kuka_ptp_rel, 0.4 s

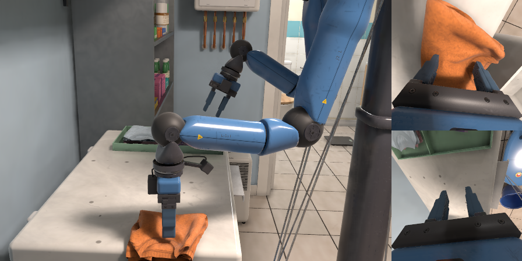R joints -2 -19 140 7 -97 -87, 378 -175 178, 40 14 -90, -91 0 -41, 37. L joints 17 9 89 0 -98 -10, 476 337 35, 0 1 -100, -12 99 1, 73. Torso joints 786. Base. Camera 394 1151 502, 3 -96 -29, -100 -4 2

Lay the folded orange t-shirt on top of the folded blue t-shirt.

R: PTP_REL {A1 -0.18, A2 0.09, A3 -0.08, A4 -0.10, A5 -0.02, A6 0.14}
L: PTP_REL {A1 7.70, A2 4.13, A3 -3.41, A4 9.53, A5 -4.70, A6 -7.46}
L: GRIP(76.3)
